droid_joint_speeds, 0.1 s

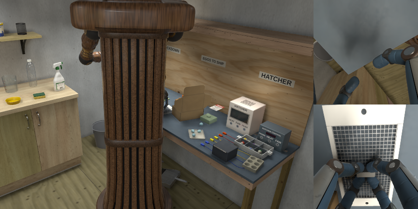R joints -69 60 130 109 -45 -68 -35, 461 -210 868, 0 -1 -100, 91 -41 0, 17, tips 0 -18 178, 17 -2 177, -2 18 177, -19 2 177. L joints 27 52 -78 79 51 -92 95, 729 90 1019, 0 -1 -100, -67 -74 1, 46, tips 0 32 163, 144 0 159, 0 -33 163, -146 0 157. Torso joints 602. Base. Camera -1605 -21 1858, 91 -7 -42, -6 -100 3

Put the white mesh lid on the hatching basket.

[0.05, 0.13, -0.15, 0.30, -0.10, -0.25, -0.10, 0.99, 0.000, 0.000, 0.000, 0.000, 0.000, 0.000, 0.000, 0.000, 0.000, 0.000, -0.012, -0.008, 0.00, 0.00, 0.00, 0.00, 0.00, 0.00, 0.00, 0.77, 0.000, 0.000, 0.000, 0.000, 0.000, 0.000, 0.000, 0.000, 0.000, 0.000, 0.000, 0.000, 0.000, 0.000, 0.000, 0.00]
